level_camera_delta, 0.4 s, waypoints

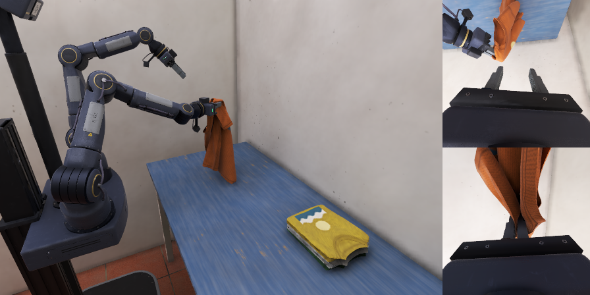R -28 318 1184, 61 5 79, -79 0 62, 5. L -187 185 1239, 63 77 10, -15 0 99, 55. Base. Camera 731, -2 42 91, 100 4 0

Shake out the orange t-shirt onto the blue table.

R499500500500500500502 L500500501500500500500 B500500500
